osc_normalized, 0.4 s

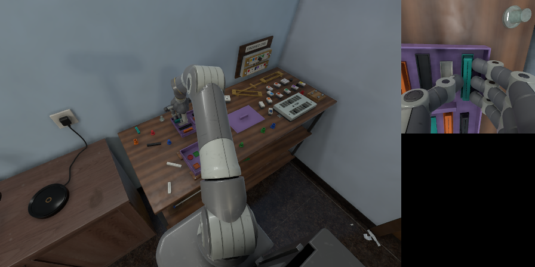R 753 -230 35, 19 -1 -98, 98 -5 19, 10, tips 0 -19 176, 30 14 178, 0 14 178, -30 14 178. Base. Camera 5 114 843, 54 -36 -76, -55 -83 0

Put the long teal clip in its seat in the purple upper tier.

[0.001, 0.000, 0.048, 0.000, 0.000, 0.000, 0.80, 0.000, -0.008, 0.001, 0.000, 0.016, 0.002, 0.000, 0.016, 0.002, 0.000, 0.016, 0.002, 0.000, 0.000, 0.000]
